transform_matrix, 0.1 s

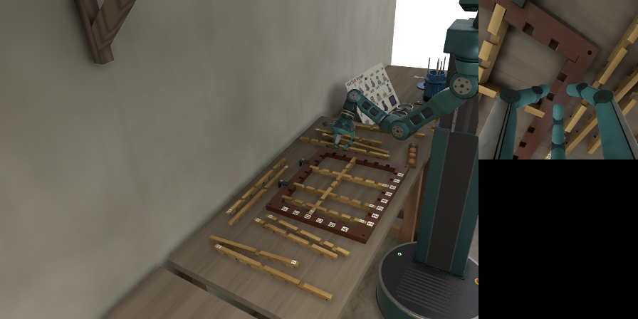R 22 -500 75, 1 -16 -99, -100 0 -1, 34, tips 0 -26 152, 22 13 152, -22 13 152. Base. Camera 1579 169 1072, -65 -55 -52, -58 80 -12
matrix: -0.003 -1.000 0.010 0.022 -0.987 0.001 -0.163 -0.500 0.163 -0.010 -0.987 0.075; gripper: 0.034; thumb: 0.000 -0.026 0.152; index: 0.022 0.013 0.152; middle: -0.022 0.013 0.152
base: 0.000 0.000 0.000

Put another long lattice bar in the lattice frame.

matrix: -0.002 -1.000 0.004 -0.032 -0.989 0.001 -0.145 -0.515 0.145 -0.004 -0.989 0.073; index: 0.022 0.012 0.152; middle: -0.022 0.012 0.152
